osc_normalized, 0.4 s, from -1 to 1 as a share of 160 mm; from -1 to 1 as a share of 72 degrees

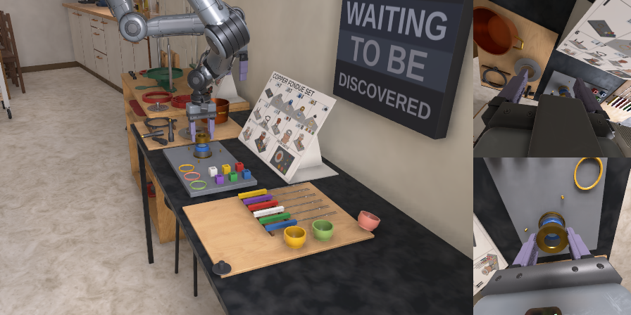R 253 -111 88, 0 -1 -100, -98 20 0, 56. L 464 -4 261, 0 0 -100, 0 -100 0, 94. Base. Camera -426 -1326 633, 51 75 -41, 83 -56 1

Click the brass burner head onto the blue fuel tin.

[0.007, 0.009, -0.061, 0.000, 0.000, 0.000, -0.03, 0.000, 0.000, 0.000, 0.000, 0.000, 0.000, -1.00, 0.000, 0.000, 0.000]
